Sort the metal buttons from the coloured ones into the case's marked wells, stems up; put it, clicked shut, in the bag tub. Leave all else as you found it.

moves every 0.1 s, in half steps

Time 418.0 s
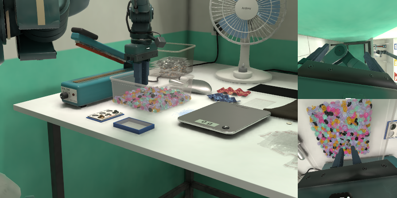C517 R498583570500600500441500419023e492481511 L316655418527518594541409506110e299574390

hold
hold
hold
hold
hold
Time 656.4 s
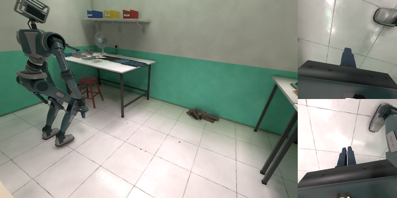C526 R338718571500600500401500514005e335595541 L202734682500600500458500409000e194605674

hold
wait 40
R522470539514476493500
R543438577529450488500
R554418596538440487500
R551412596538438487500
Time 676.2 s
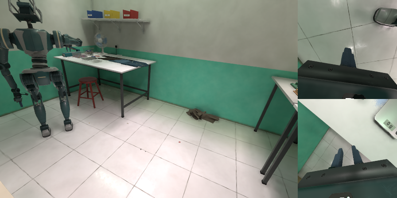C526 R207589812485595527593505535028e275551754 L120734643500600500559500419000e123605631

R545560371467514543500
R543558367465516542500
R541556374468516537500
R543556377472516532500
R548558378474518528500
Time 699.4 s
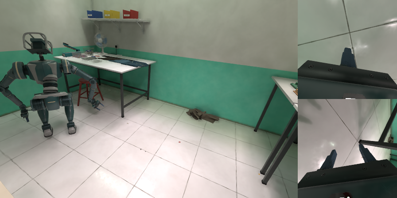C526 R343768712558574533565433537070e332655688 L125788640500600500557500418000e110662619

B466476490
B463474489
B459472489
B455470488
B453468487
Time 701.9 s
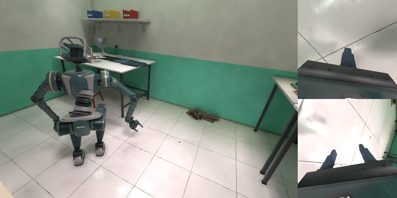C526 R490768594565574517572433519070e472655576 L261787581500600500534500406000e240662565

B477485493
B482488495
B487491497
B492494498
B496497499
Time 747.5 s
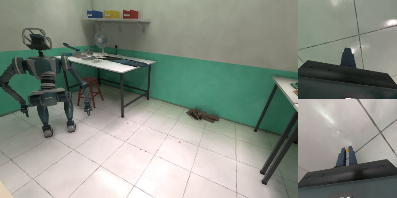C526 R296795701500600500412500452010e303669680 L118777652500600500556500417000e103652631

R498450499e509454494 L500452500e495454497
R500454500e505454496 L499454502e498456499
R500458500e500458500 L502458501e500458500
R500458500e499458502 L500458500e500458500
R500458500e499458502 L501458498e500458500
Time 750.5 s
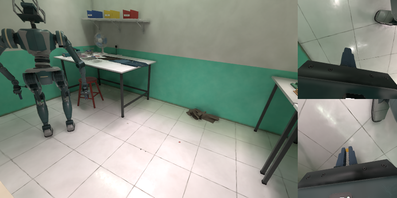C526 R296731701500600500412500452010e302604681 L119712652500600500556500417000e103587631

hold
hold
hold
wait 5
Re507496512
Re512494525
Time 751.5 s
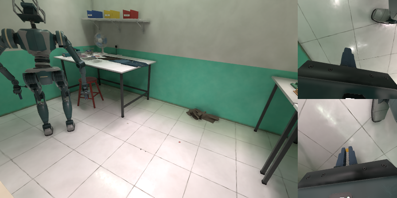C526 R296730701500600500412500452010e303604681 L119712652500600500556500417000e103587631

Re512492532
Re509494533
Re506494531
R498500499e504494529
Re503496528
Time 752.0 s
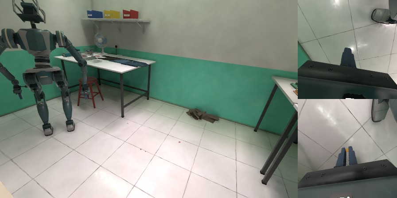C526 R295731701500600501412501452010e305602689 L119712652500600500556500417000e103587631

Re504496527
Re501496524
Re498496525
hold
R494488501501494503500e513488516
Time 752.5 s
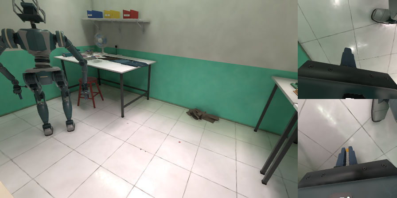C526 R296731701500600501412501452010e305601695 L119712652500600500556500417000e103587631

R482458505507478512500
R466428508511462519500
R450408500511452524500
R435394493510448528500
R428382488509446530500
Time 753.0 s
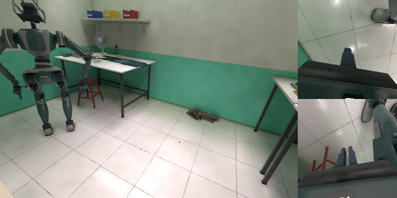C526 R284708701479598505437490423010e321587696 L119712652500600500556500417000e103587631

R429378491510446528500
R432372505512444529500
R439378519514448526500
R446386534518450524500
R449390548521452523500
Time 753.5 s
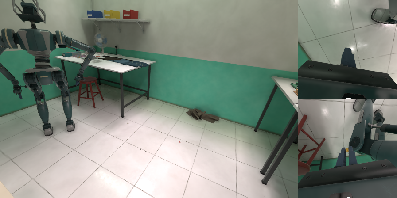C526 R269679704458591501478491403010e331565708 L119712652500600500556500417000e103587631

R447386561525450524500
R446386567528450523500
R449390569528450523500
R453400570526454522500
R462420561524462518500
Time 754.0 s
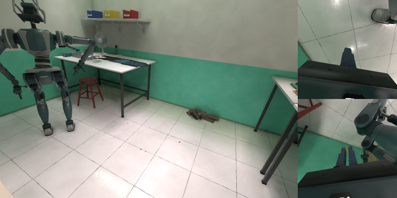C526 R254648722439579497525516405010e330544721 L119712652500600500556500417000e103587631

R470440552521470512500
R474448550519474511500e498472506 Le500498500
R470440559522468510500e499472504
R463422581531458511500e499470502
R461416592536452507500
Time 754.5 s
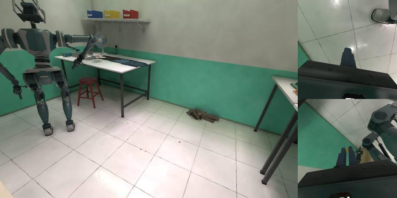C526 R246631739433574494551540424010e329534724 L119712652500600500556500417000e103587631

R461418599539452502500
R462424600540454498500
R463428603539456492500
R466434605538460487500
R467436610539464481500
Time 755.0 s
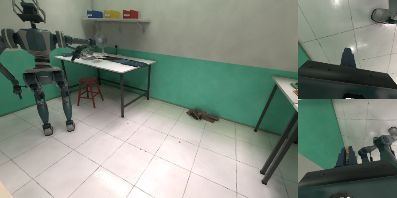C526 R236611767440580495577555468010e328545725 L119712652500600500556500417000e103587631

R467442610540466476500
R465444611540466472500
R461446616539466466500
R460450618539468463500
R459452619538470461500
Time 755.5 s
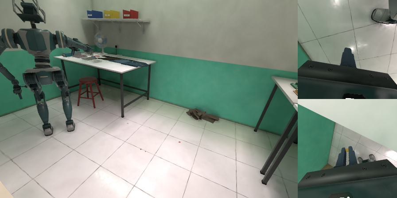C526 R226596798464593511593535511010e304565743 L119712652500600500556500417000e103587631

R459458619539472456500
R464464608533476457500
R472472585526480464500
R482482555519486474500
R493494524
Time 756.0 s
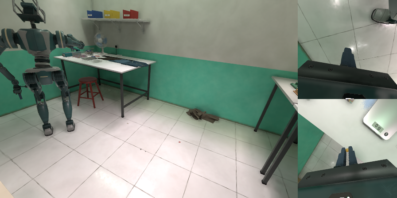C526 R217587820489595530595500533010e278558757 L119712652500600500556500417000e103587631

R501502506
hold
hold
hold
R500502500
R499504502
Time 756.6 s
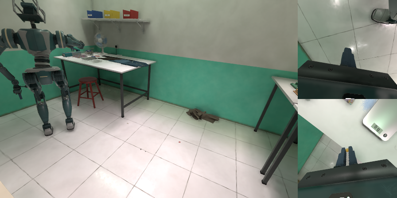C526 R218588820489595530595500533010e278557757 L119712652500600500556500417000e103587631

R499504502
hold
hold
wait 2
B503499500
B510496501
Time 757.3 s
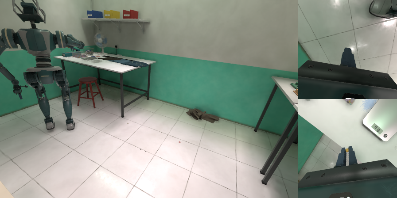C526 R218588821489595530594500533010e278557757 L119712653500600500556500417000e103587631

B521490502
R501504503500500500500 B533484503
B543479504
B550476504
B555474505
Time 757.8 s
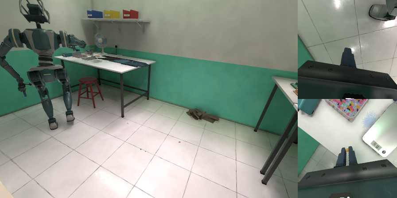C526 R214588845489595530594500534010e275558778 L117712675500600500557500418000e102587650

B557473505
B557473505
B555474505
B550476505
B541480504
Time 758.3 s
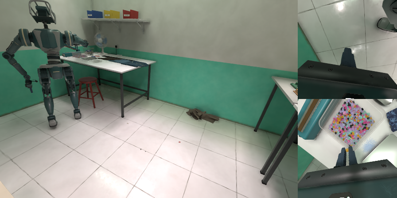C526 R208589877488595530593500536010e271558812 L114712705500600500558500419000e100587681

R499496497 B532484503
B521490502
B510496501
hold
hold
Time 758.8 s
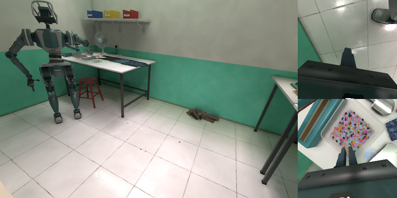C526 R206588885488595530593500536010e269557824 L114712713500600500559500419000e099587692

hold
hold
hold
hold
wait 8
R499534519494500498500
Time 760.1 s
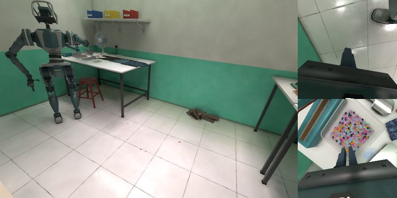C526 R206589885488595530593500536010e269558823 L114712713500600500559500419000e099587691

R499566538489500495500
R499582545487500494500
R499574540489500495500
R499568533492500497500
R498558525496500499500
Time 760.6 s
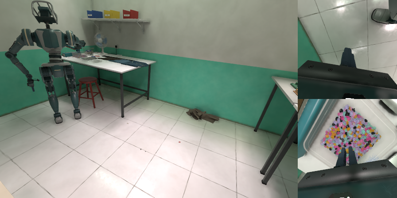C526 R206609895492598520593500536010e256558824 L114712713500600500559500419000e099587691

R498552518
R497542512
R498524506
R499508502
hold
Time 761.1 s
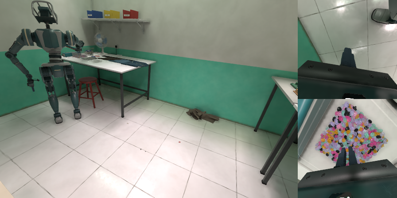C526 R206616897492598519593500536010e250560823 L114712713500600500559500419000e099587691

hold
hold
hold
hold
R503498499
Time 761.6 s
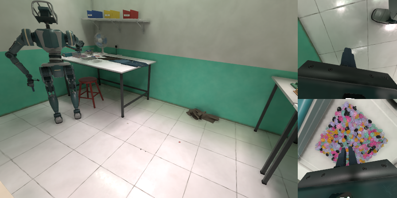C526 R206616897492598519593500536010e250560823 L114712713500600500559500419000e099587691

hold
R500498500
hold
hold
hold
hold
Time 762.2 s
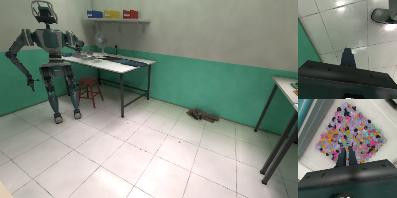C526 R206616897492598519593500536010e251560823 L114712713500600500559500419000e099587691

hold
hold
hold
R500500500500500500510
hold
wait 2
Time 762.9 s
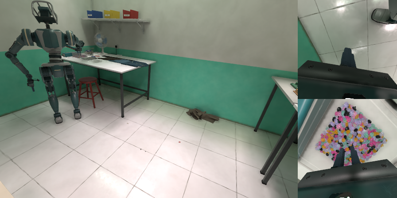C526 R206616897492598519593500536020e250560823 L114712713500600500559500419000e099587691

hold
hold
R503460492 L500500500500500500540
R507418483500500500540 L500500500500500500540
R511402473500500500540 L500500500500500500540
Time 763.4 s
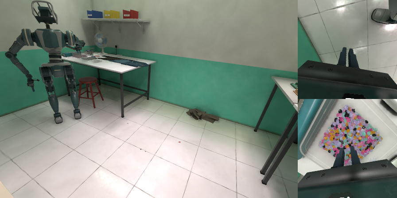C526 R207607896492598520593500536020e255558824 L114712713500600500559500419013e099587691

R512410467500500500540 L500500500500500500540
R517422453506500502540 L500500500500500500540
R521432440511500505540 L500500500500500500540
R524440427513500506500e580512484 L500500500500500500537
R525444423514500504500
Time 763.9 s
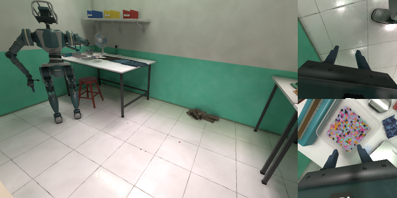C526 R211588884490596526593500536059e273557823 L114712713500600500559500419053e099587691

R526444421514500504500
R524448427511500505500
R514468454
R504490483502500501500
hold
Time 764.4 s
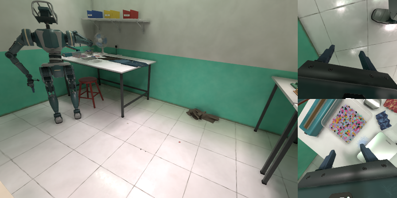C526 R216576868487593535593500536077e285556819 L114712713500600500559500419077e099587691

hold
hold
hold
hold
hold
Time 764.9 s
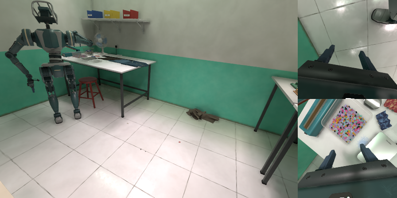C526 R216576868486593535593500536077e285556819 L114712713500600500559500419077e099587691

hold
hold
hold
hold
hold
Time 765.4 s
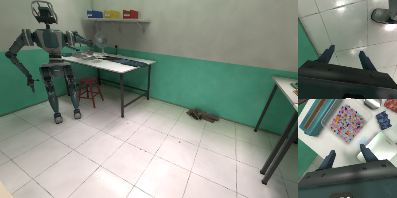C526 R216576868486593535593500536077e285556819 L114712713500600500559500419077e099587691

done
